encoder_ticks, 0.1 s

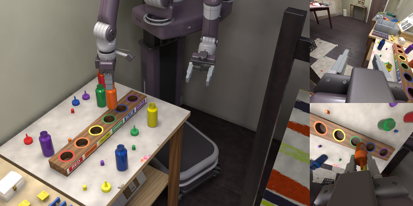R joints 72 22 32 106 -1 20 57, 160 -508 199, -1 0 -100, -79 61 1, 32. L joints -54 57 21 109 0 -82 0, 359 -233 210, 56 -79 -26, -82 -58 0, 68. Torso joints 830. Base. Camera 1171 -1065 997, -62 48 -62, 61 79 0
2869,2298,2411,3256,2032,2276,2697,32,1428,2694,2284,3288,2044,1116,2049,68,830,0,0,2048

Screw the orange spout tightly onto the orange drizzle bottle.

2822,2274,2413,3282,2038,2274,2458,0,1410,2694,2278,3280,2039,1136,2045,68,830,0,0,2048
